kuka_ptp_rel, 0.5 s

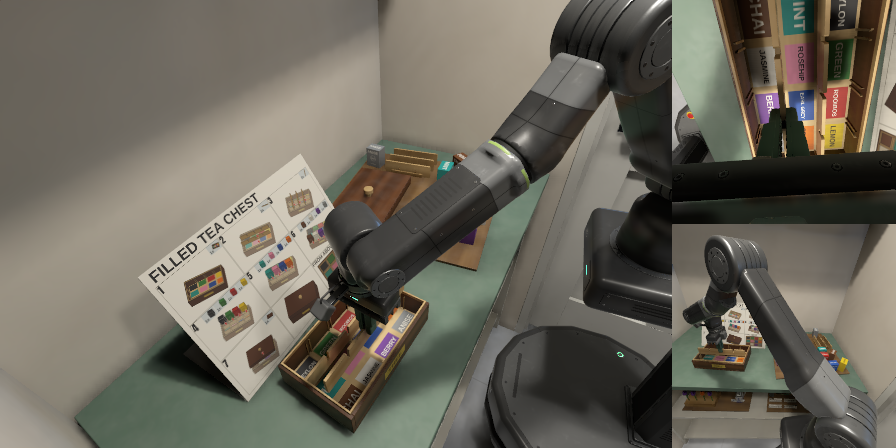R joints -48 56 62 -1 64 -31, 528 410 102, -1 -3 -100, 98 -18 0, 4. Torso joints 473. Base. Camera 348 755 667, 41 -65 -64, -89 -45 -11

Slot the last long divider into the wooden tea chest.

PTP_REL {A1 0.31, A2 0.91, A3 0.89, A4 1.10, A5 -3.19, A6 -0.80}
GRIP(0.2)
